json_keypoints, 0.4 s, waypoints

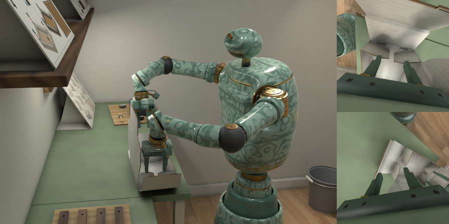R 524 -116 151, -1 32 -95, -61 75 26, 57. L 534 175 81, 2 -14 -99, 100 -2 2, 60. Base. Camera 819 1412 766, -24 -91 -33, -97 25 2
{"right": {"points": [525.9, -154.1, 264.2, 547.7, -144.6, 140.5, 501.1, -86.7, 160.7]}, "left": {"points": [532.2, 192.6, 199.3, 574.6, 174.5, 81.5, 494.3, 176.3, 79.7]}, "base": [0.0, 0.0, 0.000]}

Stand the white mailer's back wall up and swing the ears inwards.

{"right": {"points": [524.3, -241.8, 231.3, 528.1, -217.9, 107.7, 521.1, -150.6, 144.4]}, "left": {"points": [533.6, 193.1, 186.4, 575.2, 175.5, 68.1, 494.1, 177.3, 67.1]}}
